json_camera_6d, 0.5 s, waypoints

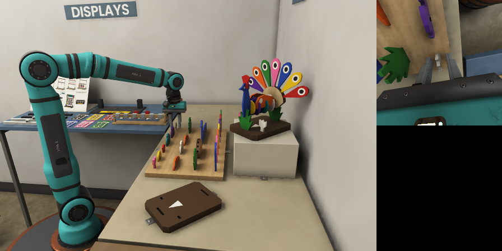R -63 -1 1321, 4 94 35, -99 -2 17, 30. Camera 1351, -4 -94 -35
{"arm": {"position": [-0.063, -0.001, 1.321], "rotation": [-0.163, 0.351, -0.922, -0.986, -0.018, 0.167], "gripper": 0.030}}

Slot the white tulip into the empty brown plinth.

{"arm": {"position": [-0.063, 0.000, 1.321], "rotation": [-0.174, 0.352, -0.920, -0.984, -0.021, 0.178], "gripper": 0.000}}
